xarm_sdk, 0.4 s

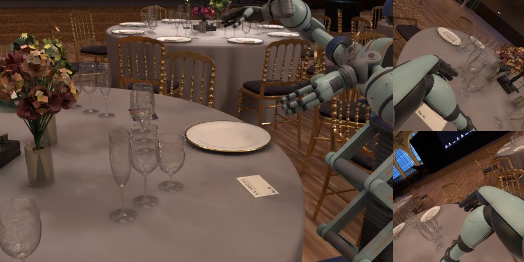R 448 -507 1156, 90 -5 -44, -1 -100 8, 96, tips 15 -12 123, 21 106 124, 4 106 125, -13 107 122. L 522 88 1031, 57 -70 -43, -73 -68 13, 96, tips 15 12 123, 21 -106 124, 4 -106 125, -13 -107 122. Camera 1178 1094 1344, -33 -88 -34, -94 35 2
right.set_servo_cartesian([447.6, -507.0, 1156.1, 169.2, -63.2, 9.1])
right.set_gripper_position(850)
right.move_thumb(14.9, -12.0, 123.1)
right.move_index(21.1, 105.6, 124.3)
right.move_middle(3.9, 106.3, 125.3)
right.move_ring(-12.6, 106.7, 121.6)
left.set_servo_cartesian([522.1, 87.5, 1030.9, 163.1, -63.6, -31.8])
left.set_gripper_position(850)
left.move_thumb(15.0, 11.9, 123.1)
left.move_index(21.1, -105.6, 124.2)
left.move_middle(4.0, -106.2, 125.3)
left.move_ring(-12.6, -106.9, 121.5)

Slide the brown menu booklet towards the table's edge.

right.set_servo_cartesian([447.7, -506.6, 1156.6, 169.5, -63.1, 8.7])
right.set_gripper_position(802)
right.move_thumb(51.9, 15.0, 124.1)
right.move_index(22.1, 114.6, 120.3)
right.move_middle(3.9, 115.3, 124.3)
right.move_ring(-12.6, 110.7, 120.6)
left.set_servo_cartesian([521.8, 88.0, 1030.5, 163.1, -63.6, -31.8])
